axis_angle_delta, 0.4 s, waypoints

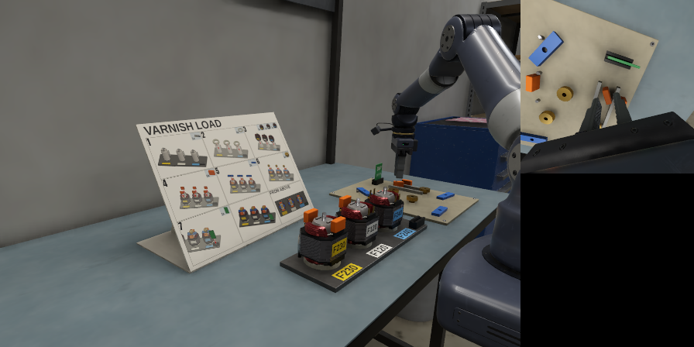R 491 -411 49, 0 1 -100, 57 -82 0, 25. Base. Camera 8 691 331, 70 -67 -25, -70 -72 0

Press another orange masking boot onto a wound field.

position: -0.2 0.1 -1.5; rotation: -0.05 0.44 -0.89 1.7
base: 0.0 0.0 0.0
